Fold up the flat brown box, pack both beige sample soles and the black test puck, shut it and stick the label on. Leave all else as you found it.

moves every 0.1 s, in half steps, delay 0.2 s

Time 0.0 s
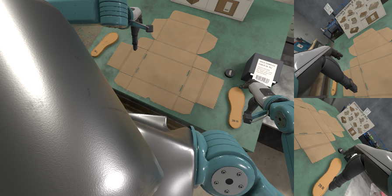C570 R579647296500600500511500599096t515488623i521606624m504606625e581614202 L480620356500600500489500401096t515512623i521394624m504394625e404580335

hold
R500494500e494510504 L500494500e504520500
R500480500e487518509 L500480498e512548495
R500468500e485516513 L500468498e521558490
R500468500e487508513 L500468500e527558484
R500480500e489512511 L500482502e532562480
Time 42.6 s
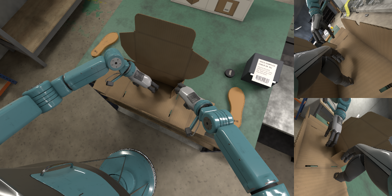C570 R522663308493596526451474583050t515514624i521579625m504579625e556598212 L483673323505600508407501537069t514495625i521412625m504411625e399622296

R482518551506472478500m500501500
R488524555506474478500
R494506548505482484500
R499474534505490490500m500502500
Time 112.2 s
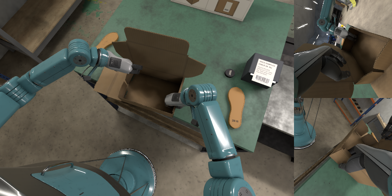C570 R519671299524597501408522534004t515547623i522566624m504567622e541615224 L475644333529589535407517534026t515474624i521432625m504433625e376620300

L580496474468504496500
Rt500523489i499482494 L588506473472506494500
L595512469477508492500
L599520470481508490500
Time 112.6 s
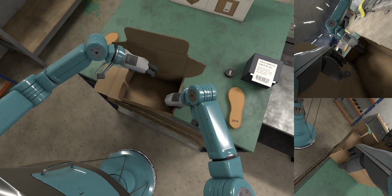C570 R519671299524597501408522534004t515547623i522566624m504567622e541615224 L493644326532594512409527530026t515474624i521432625m504433625e394619300

L597528471481508490500
L582538476486506495500
L562544481494502498500
L533530491e535490487
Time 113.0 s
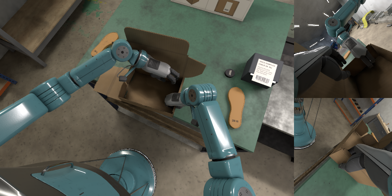C570 R519671299524597501408522534004t515547623i522566624m504567622e541615224 L513649319537593497412536531026t515474624i521432625m504433625e414616294

L512512497e508494499
hold
L500500502500500500500
hold
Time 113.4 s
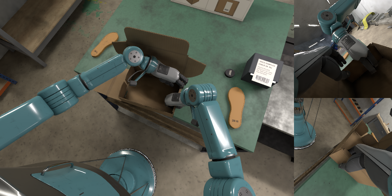C570 R519671299524597501408522534004t515547623i522566624m504567622e541615224 L517653317538592497412537531026t515474624i521432625m504433625e419614292

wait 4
L498502500
hold
hold
hold
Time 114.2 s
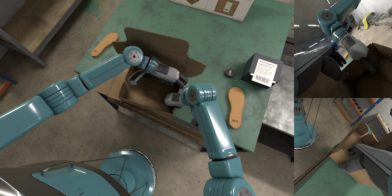C570 R519671299524597501408522534004t515547623i522566624m504567622e541615224 L517653317538592497412537531026t515474624i521432625m504433625e418614292

L500512504
L500524506500500498500e500498500
L502526504e500498502
L500524504e500498500
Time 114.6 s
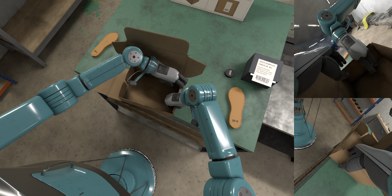C570 R519671299524597501408522534004t515547623i522566624m504567622e541615224 L517654317538592497412537531026t515474624i521432625m504433625e418614292

Rt501524487i499482493m501497499 L498528504e502500498
Rt501525487i499481493m501496499 L498532504e504500494
Li500504500m500504500
L496528504
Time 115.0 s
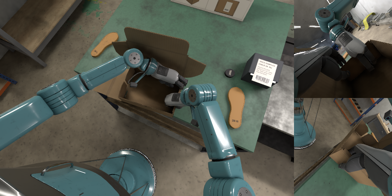C570 R519671299524597501408522534004t515547623i521566624m504567622e541616224 L517656317540591497414539531029t515474624i521429625m504430625e419614293

Li500505500
Li500506500m500504501
L494528504
Li500506500
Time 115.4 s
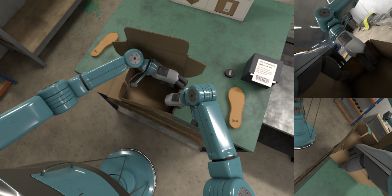C570 R519671299524597501409522534004t515547623i521566624m505567623e541616224 L518656317541591496414540531028t515474624i521430626m504432625e419614292

Li500506499m499504500
Rt500520490i499483494m500497499 Li500507499
Rt500516493i499486495m500499500 L492526505
Rt500514494i499488496 L487524507i500507499m500504500
Rt500512495i500490497m500501500 L485524507m500505500
Rt500511496i500492498 L485524509502498506500i500509498
Rt500510496i500493498 L487528507
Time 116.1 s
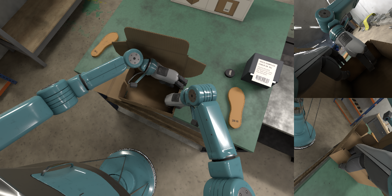C570 R519671299524597501408522534005t515546623i521566624m505567623e541616224 L517656317541591496414540531029t515474624i521430626m504430627e418614293

Rm500501501 L487530507m500508498
Rt501510496i500494499 Li500511497
Li500512497m501509497
Ri500494499 L487530509
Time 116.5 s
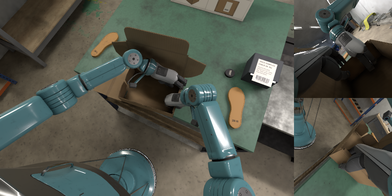C570 R519672299524597501408522534006t515546623i521566624m505569624e541616224 L517656317542591497414541531029t515474624i521429626m504430627e417615293

Rt501508497i500494499m500501501 L487530507i500512497m501509497
hold
Li499513497
hold
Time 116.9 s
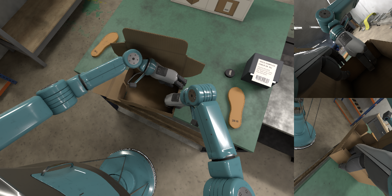C570 R519672299524597501408522534007t515547623i521567624m505570624e541616224 L517656318542591497414541531028t515474624i522431625m504431625e417615293

L488528505
L492520503501498510500m500510497
L494510500503496512500i500513497
L494500500m500508498
L496492500501498508500i500509498
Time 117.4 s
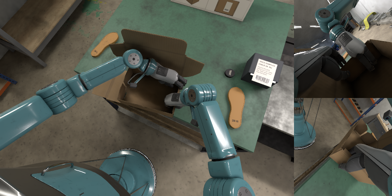C570 R518672299523597501408522533007t515547623i521567625m505570625e541616224 L517656317539592498412538530023t515474624i521435625m504436624e417614294

L496488500i500506499m500501500
L494490502i500503500m500497501
L496494502i500499501m500493502
Li500493502
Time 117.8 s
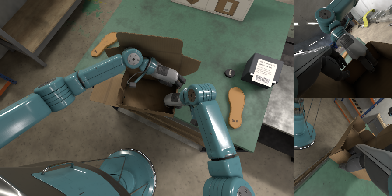C570 R518672299523597501408522533007t515547623i521567625m505571625e541616224 L516654317536593499411535529017t515473624i521443623m504440623e415614295

Li500491501m500496501
Li500492501
Lm500499500
hold
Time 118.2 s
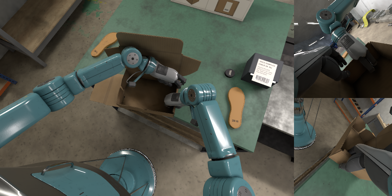C570 R518672299523597501408522533007t514547623i521567625m505571625e541616224 L515653317536593499411535529025t515473624i521434625m504434625e415613295

L496500502500494500500
Rt502507497m500498499 L488498503500484502500
L484502501500480500500
L488506499
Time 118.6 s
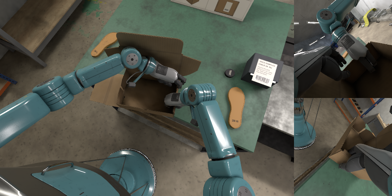C570 R518672299523597501408522533007t514547623i521567625m505570625e541616224 L514653318535594501409534525026t515473624i521433625m504433625e412614296

L494510500500496500500
L500516500
L500518500
L498520500
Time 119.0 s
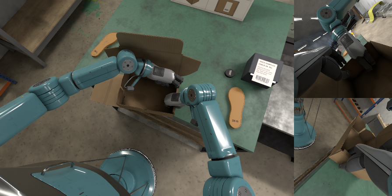C570 R518672299523597501408522533007t515547623i521567625m505570624e541616224 L513655318536593503408534519026t515473624i521433625m504433625e408617296

L496528502
L496536502
L494538502
hold
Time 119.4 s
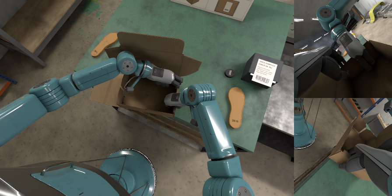C570 R518672299524597501408522533007t514547623i521567625m505570624e541616224 L513655318538593503409537519027t515473624i521430625m504433625e408618296

Li500505500
Rt503509497i499495498 Li500507500
Li501508499
Li501509499
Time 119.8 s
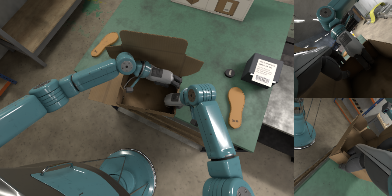C570 R518672299524597501408522534007t514546623i521567624m505570624e541616224 L512656318539592502409538519029t515474624i521427626m504433625e408618296

Li501510499
Rt503506498i500496500m500499500 L498534500501500508500i500510499
Rt503505499i500497500 L496536500i500510499
R502504500498500500500t503504499m499500500 L496538500i500510498
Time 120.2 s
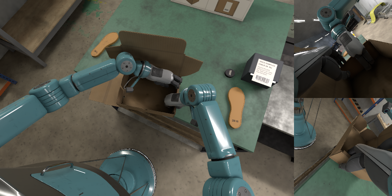C570 R518672299524597501408522533007t514547623i521567624m505570624e541616224 L512656318539592502410538519027t515474624i522430626m504433625e408619296

Ri500498500 L496540502
L496542502i500510498
Rt502504499i500498500
Rt502503499
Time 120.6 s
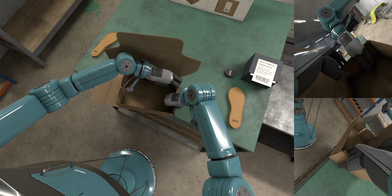C570 R518672299524597501408522533008t515547624i521568625m504571625e540616224 L512656318540592502410539519027t515474624i522432625m504433625e407619295

Ri500499500 L494540500i499510498
Le502498500
hold
Rt501503499
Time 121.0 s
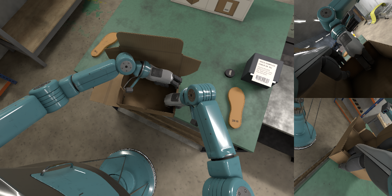C570 R518672299524597501408522533008t515547624i521568625m504571625e540616224 L512656318540592502410539519027t515474624i521432625m504433625e407619296

Li500511498
Rt501501500
Rt501500500i501500500m501500500
Rt500499500i500501500m500501500
R504504500t500498500i500502500m500502500
Rt500498500i500503500m499503500 Li500512498
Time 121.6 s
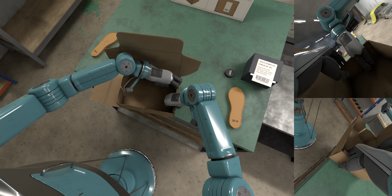C570 R518672299524597501408522533009t515546624i521568625m504571625e540615224 L512656318540592502410539519026t515474624i521432625m504433625e407618296

Rt500497500i500504500m500504500
Rt500486500i500511500m500509500
Rt500480501i500513501m500506501
Rt500482500i501514501
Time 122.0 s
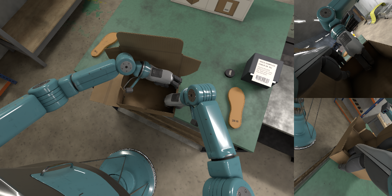C570 R518672298524597500408522533014t515543624i521570624m504575625e541615224 L512656318540592502410539519026t515474624i521433625m504433625e407618296

Rt500489500i501513501m500501501
Ri501512501 Li501511498
R500506502t500498500i501512501m501500500
Ri501512501
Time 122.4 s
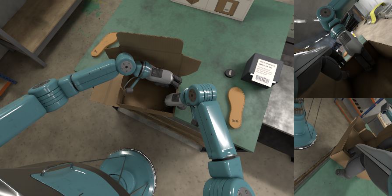C570 R519671298524597501408522533039t515524624i521577625m504580626e541615224 L512656318540592502410539519026t515474624i521433625m504433625e407618296

R500506502m500498499
R498504502i501511500m500497500 L496534500
R498502502m500496500 L498522500
R500496502m500496500 L500506498
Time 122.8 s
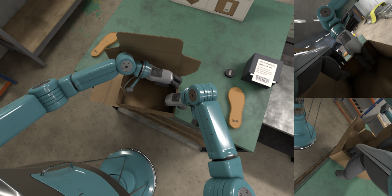C570 R519671298524597501408522533042t515523624i521580626m504579625e541615224 L512656318540592503410539519026t515474624i522433626m504433625e407618296

R500490502i500506500m500495500 L500480500i499503499
R498474502i500503500m500495500 L490448499502500502500i499492501
R500456502i499493500 L468436500502498502500i499491501
R500448500502500502500i499489500 L446434498502492504500i500493501
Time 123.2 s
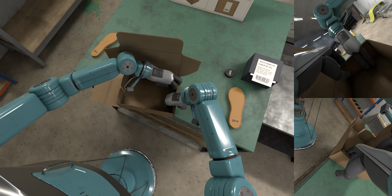C570 R519669298524597500408522533044t515523624i522589625m504574625e542614224 L512654318536593503408535519021t515474624i521442624m504433625e406616298

R500450500506498506500i499488500 L424440496505486508500
R502456498505496508500i500492500 L410450491507482511500
R502460500505496508500i500494500 L402458490505482510500
R498466504507498511500i500495500 L398466492505480510500
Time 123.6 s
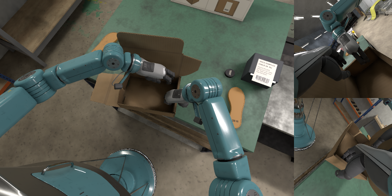C570 R519659299521598503407519533037t515523624i521577625m504571625e544611223 L499641318532594509406531513025t515473624i521433625m504433625e390612304

R491468507509498513500 L396472492505478510500
R468474520511496513500 L400476492505476508500
R441478542511494513500 L412480495506476506500
R419484558509496515500 L424488498504476506500
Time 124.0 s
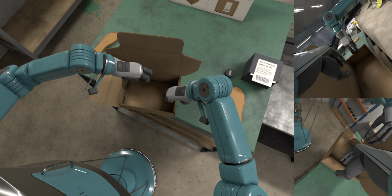C570 R517651300513599509406510532034t515523624i521572625m504571625e545611223 L477633316524596518403524500026t515473624i521433625m504433625e371610305

R413488563509496513500 L436492499504480506500
R432492549507498509500 L454496498504486504500
R466496523
L496500500500498502500
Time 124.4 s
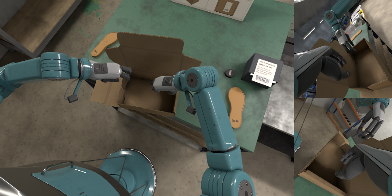C570 R500648312503599516404499528034t515523624i521571625m504571625e536611233 L462631315517596524403521485026t515473624i521433625m504433625e360609303

hold
hold
hold
hold
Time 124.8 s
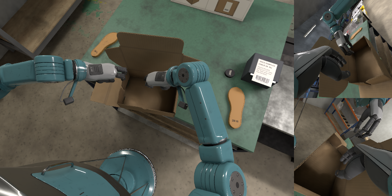C570 R498648314503599517404498529034t515523624i521571625m504571625e535611233 L460630315516596525403520483026t515473624i521433625m504433625e360608303

R500500498
hold
hold
hold
